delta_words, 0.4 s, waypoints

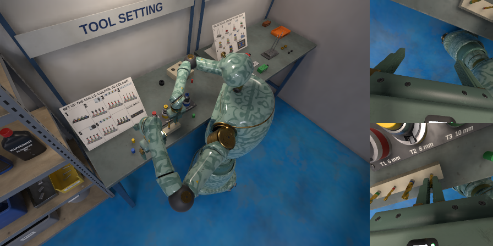R 10 988 680, 0 100 0, 84 0 54, 8. L -90 827 391, 0 100 0, 71 0 70, 110. Base. Camera 1069, 6 83 56, 100 -7 0

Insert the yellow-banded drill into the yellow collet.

R up 6 tipleft 1 close 8 L up 1 away 1 tipaway 0 B500500499
